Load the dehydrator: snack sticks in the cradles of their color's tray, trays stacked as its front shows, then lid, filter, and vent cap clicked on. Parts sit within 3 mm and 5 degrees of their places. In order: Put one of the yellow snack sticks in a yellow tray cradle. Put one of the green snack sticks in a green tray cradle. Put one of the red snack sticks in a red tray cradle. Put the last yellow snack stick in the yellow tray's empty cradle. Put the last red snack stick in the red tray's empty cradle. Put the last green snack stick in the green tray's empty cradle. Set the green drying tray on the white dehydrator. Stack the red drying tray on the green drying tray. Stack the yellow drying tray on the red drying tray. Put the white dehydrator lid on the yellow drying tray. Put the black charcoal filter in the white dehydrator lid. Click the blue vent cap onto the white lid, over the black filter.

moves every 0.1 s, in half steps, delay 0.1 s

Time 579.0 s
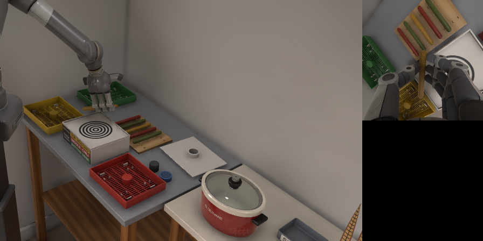C531 R440736659522595521497522403012t500481675i530517678m500517678r470517678e342617651

R395518519503526518500
R399520517500528520500
R405522515494528522500
R409522517489526523500
R417520518485524523500
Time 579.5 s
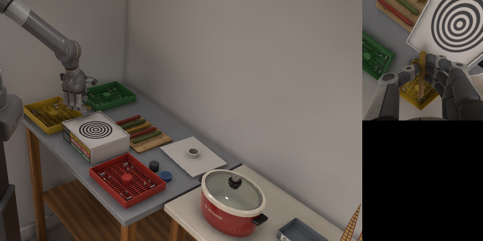C531 R411741663511598518468521408012t500481675i530517678m500517678r470517678e322618646

R425522515483522525500
R429522514482522523500
R433522514478522521500
R436524514477522519500e486538515
R441526513476522518500
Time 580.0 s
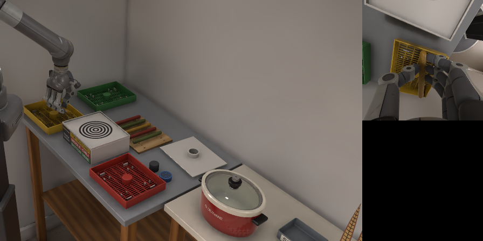C531 R389747666493600501445497416012t500481675i530517678m500517678r470517678e313624646

R445528513475522516500
R454528511477520512500
R469524508481518509500
R481520504489516505500
R492512503495508504500
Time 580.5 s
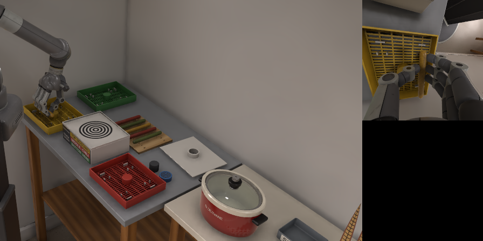C531 R375754669480596482432473432012t500481675i530517678m500517678r470517678e312635651

R497504500498502501500
hold
hold
R503516498
R505532496
